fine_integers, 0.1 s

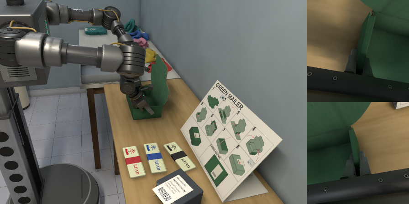R 587 -101 843, 59 0 -80, -1 -100 -1, 9. L 575 125 824, 28 2 -96, -1 -100 -2, 8. Base. Camera 297 -1086 1529, 25 82 -52, 96 -26 5
58658,-10099,84312,-29776,236,-9788,888,57503,12450,82427,-30891,212,-4362,829,0,0,0

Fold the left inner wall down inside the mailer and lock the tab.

58576,-10206,83903,-29883,194,-9654,32,57606,12413,82443,-30816,213,-4439,2329,-8,0,2
